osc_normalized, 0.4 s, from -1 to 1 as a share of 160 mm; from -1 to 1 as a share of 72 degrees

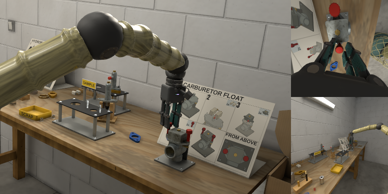R 909 -168 157, 1 0 -100, -100 7 -1, 30. Base. Camera 111 -1135 595, 55 79 -27, 83 -55 9

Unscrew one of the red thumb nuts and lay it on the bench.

[-0.002, 0.003, 0.001, 0.002, 0.000, -0.666, 0.46, 0.000, 0.000, 0.000]
